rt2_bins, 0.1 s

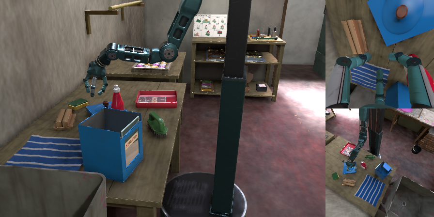R 567 167 941, 22 13 -97, -96 19 -19, 48, tips 0 -32 152, 28 16 153, -28 16 152. Base. Camera -139 1359 1431, 25 -88 -40, -96 -27 -1

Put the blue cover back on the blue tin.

0 128 112 119 128 126 126 172 128 128 128 128 128 128 128 128 128 128 128 128
